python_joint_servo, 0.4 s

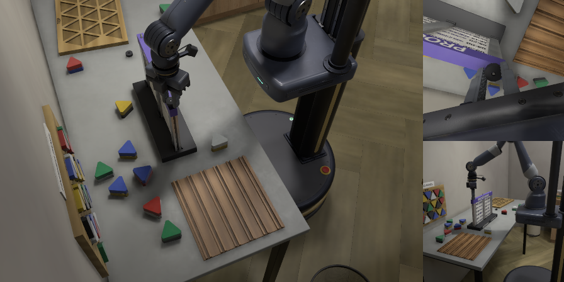R joints -18 35 86 0 59 -17, 493 146 258, 0 0 -100, -58 82 0, 25. Torso joints 587. Base. Camera 676 913 1167, -21 -53 -82, -93 38 -1
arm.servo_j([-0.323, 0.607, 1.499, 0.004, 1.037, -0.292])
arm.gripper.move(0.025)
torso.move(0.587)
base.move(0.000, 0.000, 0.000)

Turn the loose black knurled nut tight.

arm.servo_j([-0.321, 0.606, 1.496, 0.009, 1.042, 0.601])
arm.gripper.move(0.000)
